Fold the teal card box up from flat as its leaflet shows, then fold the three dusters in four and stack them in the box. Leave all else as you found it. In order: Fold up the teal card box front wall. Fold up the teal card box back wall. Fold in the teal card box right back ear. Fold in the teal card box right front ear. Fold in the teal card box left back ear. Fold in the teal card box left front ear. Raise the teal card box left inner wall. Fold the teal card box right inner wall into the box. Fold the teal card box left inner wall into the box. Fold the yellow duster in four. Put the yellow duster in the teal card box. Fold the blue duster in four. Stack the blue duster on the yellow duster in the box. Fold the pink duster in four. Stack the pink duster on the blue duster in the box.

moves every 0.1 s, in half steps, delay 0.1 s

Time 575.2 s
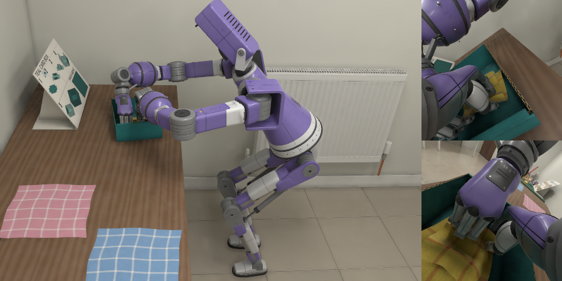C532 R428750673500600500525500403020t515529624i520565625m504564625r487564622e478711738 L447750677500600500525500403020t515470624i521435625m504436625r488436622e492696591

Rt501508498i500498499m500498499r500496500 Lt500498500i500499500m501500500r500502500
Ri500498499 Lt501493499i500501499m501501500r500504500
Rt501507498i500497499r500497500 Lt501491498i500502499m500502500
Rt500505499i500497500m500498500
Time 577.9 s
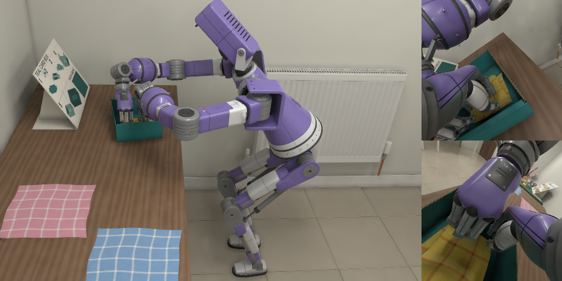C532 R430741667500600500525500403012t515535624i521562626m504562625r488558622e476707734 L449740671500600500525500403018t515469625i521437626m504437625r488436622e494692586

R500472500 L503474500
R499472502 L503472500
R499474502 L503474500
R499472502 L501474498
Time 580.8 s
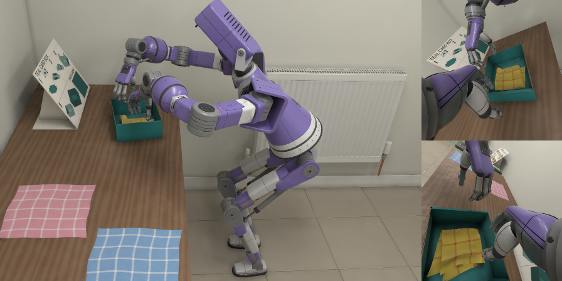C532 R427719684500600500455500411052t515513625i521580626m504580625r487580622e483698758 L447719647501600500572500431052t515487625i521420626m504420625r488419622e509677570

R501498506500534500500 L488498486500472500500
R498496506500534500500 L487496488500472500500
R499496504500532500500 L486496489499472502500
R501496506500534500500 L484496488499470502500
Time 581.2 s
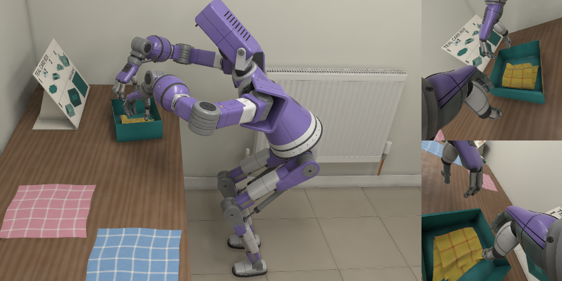C532 R427719686500600500435500424052t515513625i521580626m504580625r487580622e484697760 L445718644500600500585500447052t515487625i521420626m504420625r488419622e510676570

R501496506500534500500 L484496488500470500500
R499498504500534500500 L484498488500472500500
R500498503500534500500 L483498490500472500500e494484511
R500498503500534500500 L482498491500470500500
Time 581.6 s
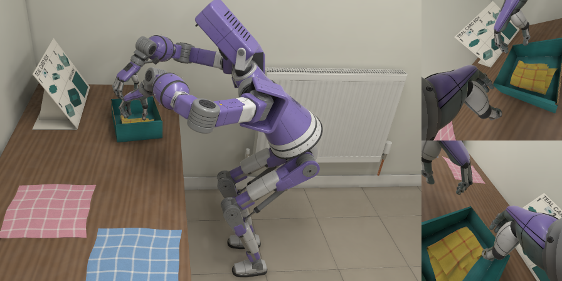C532 R427718686500600500420500440052t515513625i521580626m504580625r487580622e484696761 L442718642500600500593500463052t515487625i521420626m504420625r488419622e509675571

R500496503500532500500e496488495 L482496491500472500500
R500498503500532500500 L480498493500472500500
R499498502500534500500 L479498492498472499500
R499500502500534500500 L479500494497472500500
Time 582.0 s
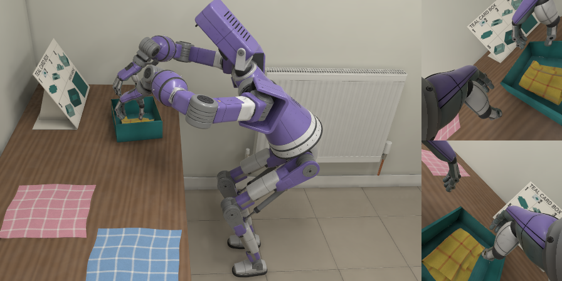C532 R427717687500600500408500461052t515513625i521580626m504580625r487580622e483694760 L438717640501600501599499484052t515487625i521420626m504420625r488419622e507672574

R502500501500532500500 L478500496499472502500
R503500500502528501500 L480498497500476500500
R500498500502524501500 L484498498500480500500
R500500500500516500500 L490500497500486500500
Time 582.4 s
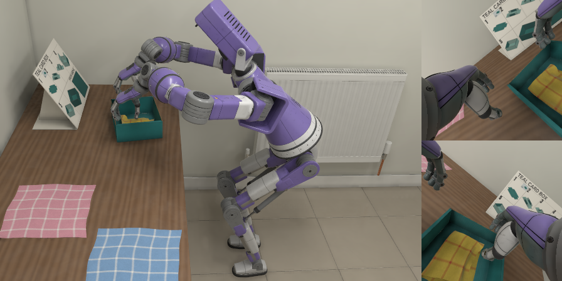C532 R427717687499600500401499486052t515513625i521580626m504580625r487580622e481693756 L433717639501600500600499505052t515487625i521420626m504420625r488419622e503671579

hold
hold
hold
hold
B500502500
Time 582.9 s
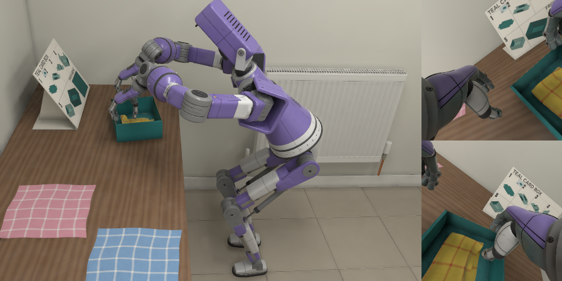C532 R427717687499600500400499491052t515513625i521580626m504580625r487580622e481693756 L432717638501600500600499510052t515487625i521420626m504420625r488419622e502671580

B500504500
L500500500 B499506500
B499508500
B499511500
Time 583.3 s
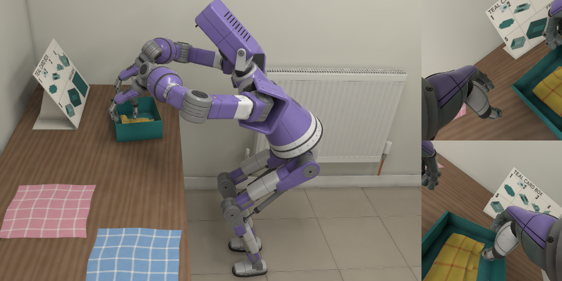C532 R428717686500600500400500491052t515513625i521580626m504580625r487580622e482693753 L432717637501600500600499510052t515487625i521420626m504420625r488419622e503671578

B499513500
B498515500
B498516500
B498518500
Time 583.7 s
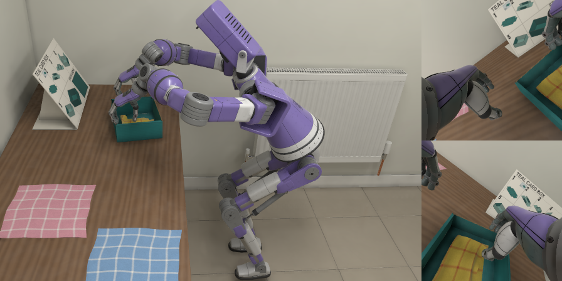C532 R429717680500600500400500491052t515513625i521580626m504580625r487580622e483693748 L434717631501600500600499510052t515487625i521420626m504420625r488419622e504671572

B498520500
B498522500
B497523500
B497525499
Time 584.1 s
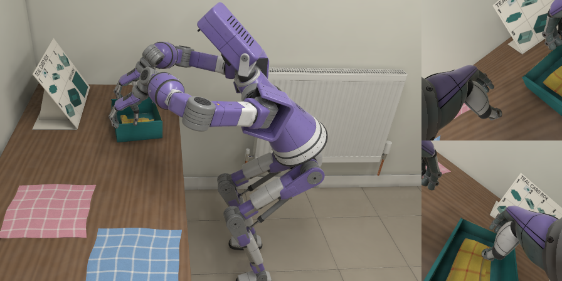C532 R431717672500600500400500491052t515513625i521580626m504580625r487580622e485693739 L435717623501600500600499510052t515487625i521420626m504420625r488419622e506671563

B497527499
B497529500
B497530500
B497532500
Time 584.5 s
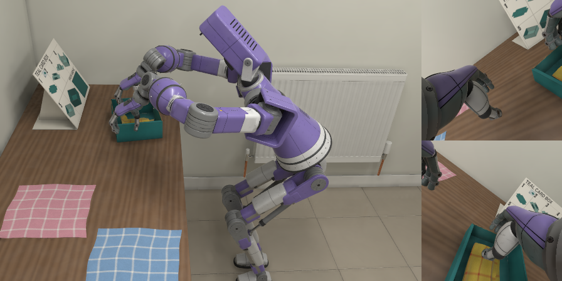C532 R433717662500600500400500491052t515513625i521580626m504580625r487580622e487693730 L437717613501600500600499509052t515487625i521420626m504420625r488419622e507671555

B496533500
B496534500
B496535499
B496537499
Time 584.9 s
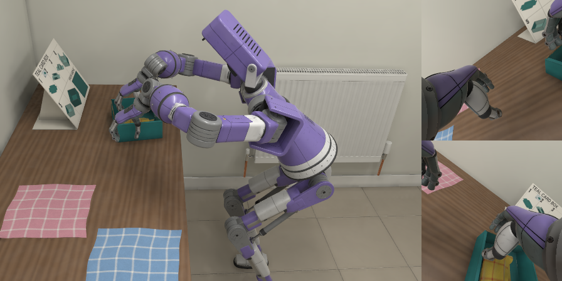C532 R436717647499600500400499491052t515513625i521580626m504580625r487580622e490693713 L440717598501600500600499509052t515487625i521420626m504420625r488419622e511671537

B496538500
B496539500
B496539500
B496539500
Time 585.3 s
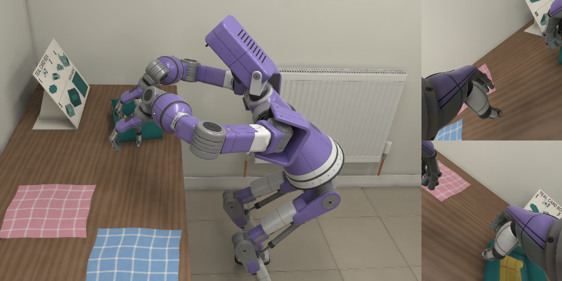C532 R439717631500600500400500491052t515513625i521580626m504580625r487580622e493693697 L443717582501600500600499509052t515487625i521420626m504420625r488419622e514671521

B496540500
B495542499
B495542499
B496541500
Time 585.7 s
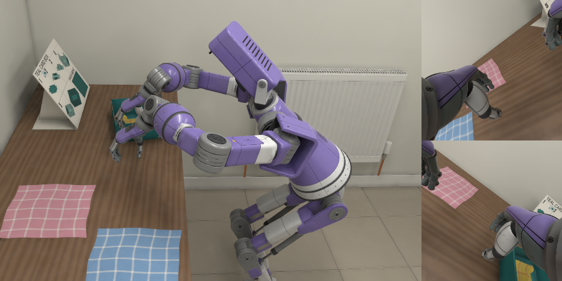C532 R442717614500600500400500491052t515513625i521580626m504580625r487580622e497693680 L447717565501600500600499509052t515487625i521420626m504420625r488419622e517671504

B496542500
R498500499 B495543500
B495543500
B495542500
